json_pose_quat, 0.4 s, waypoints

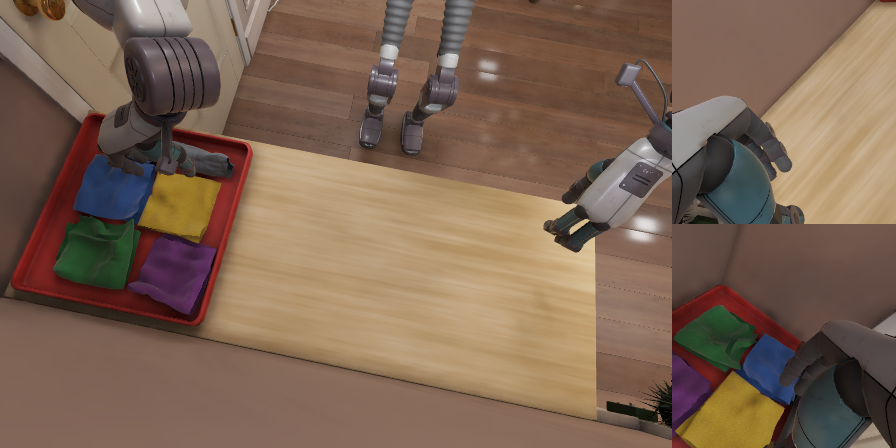R 741 -497 170, -1 5 -100, 3 -100 -5, 70, tips 21 13 153, 30 103 155, 6 103 155. L 720 199 177, -7 2 -100, -92 38 7, 40, tips 21 -28 153, 30 -88 154, 6 -88 154. Base. Camera 980 -177 765, -29 -1 -96, -14 99 3
{"right": {"position": [0.741, -0.497, 0.170], "rotation": [0.026, -1.000, -0.014, 0.003], "gripper": 0.070, "thumb": [0.021, 0.013, 0.153], "index": [0.030, 0.103, 0.155], "middle": [0.006, 0.103, 0.155]}, "left": {"position": [0.720, 0.199, 0.177], "rotation": [0.022, 0.557, -0.830, -0.030], "gripper": 0.040, "thumb": [0.021, -0.028, 0.153], "index": [0.030, -0.088, 0.154], "middle": [0.006, -0.088, 0.154]}, "base": [0.000, 0.000, 0.000]}

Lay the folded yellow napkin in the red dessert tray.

{"right": {"position": [0.731, -0.452, 0.190], "rotation": [0.016, -0.999, -0.051, 0.005], "gripper": 0.090, "thumb": [0.021, 0.003, 0.153], "index": [0.030, 0.113, 0.155], "middle": [0.006, 0.114, 0.155]}, "left": {"position": [0.720, 0.198, 0.177], "thumb": [0.022, -0.027, 0.153], "index": [0.030, -0.089, 0.154], "middle": [0.006, -0.089, 0.154]}}
